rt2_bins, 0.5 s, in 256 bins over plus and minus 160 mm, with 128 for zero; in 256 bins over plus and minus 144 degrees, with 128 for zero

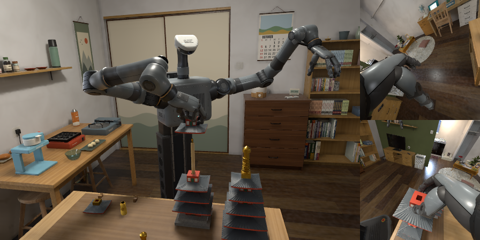R 482 -193 434, -36 29 -89, 63 78 0, 34, tips 16 22 123, 26 73 125, 6 73 124, -14 43 56. L 495 504 546, 0 -1 -100, -100 0 0, 96, tips 17 13 122, 29 -106 123, 6 -107 125, -18 -107 121. Base. Camera 1241 -606 681, -87 42 -28, 44 90 -4

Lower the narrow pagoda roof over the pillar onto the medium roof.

0 126 129 113 128 128 128 204 128 128 128 128 128 128 128 128 128 128 128 128 128 128 128 128 128 128 0 128 128 128 128 128 128 128 128 128 128 128 128 128 128 128
